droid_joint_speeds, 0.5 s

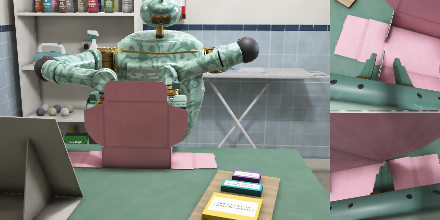R joints 102 39 -93 103 90 -88 94, 608 -167 82, 46 2 -89, 1 -100 -2, 0. L joints 119 20 -110 123 89 -96 139, 493 51 94, 58 1 -82, 1 -100 -1, 38. Torso joints 231. Base. Camera 1890 57 500, -97 -2 -24, -2 100 0

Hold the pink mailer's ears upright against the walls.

[0.00, 0.00, 0.00, 0.00, 0.00, 0.00, 0.00, 1.00, -0.21, -0.04, -0.15, -0.07, -0.41, -0.01, 0.12, 0.68, 0.000, 0.000, 0.000, 0.000]
